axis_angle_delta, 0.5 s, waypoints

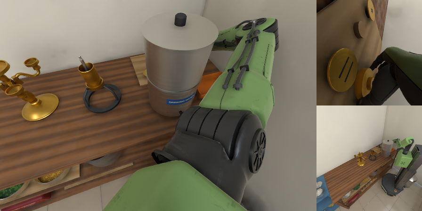R 471 -653 28, 46 -48 -75, 72 69 0, 50, tips 15 3 124, 15 92 126, 6 43 74, -10 40 66. Base. Camera 95 -56 531, 35 -44 -83, -78 -63 0

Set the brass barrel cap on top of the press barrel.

position: -0.1 0.0 -0.2; rotation: 0.04 -0.01 -1.00 0.6; gripper: 4.5; thumb: 0.0 0.1 0.0; index: 0.0 -0.7 0.0; middle: 0.0 0.0 -0.1; ring: 0.0 0.0 0.0
base: 0.0 0.0 0.0
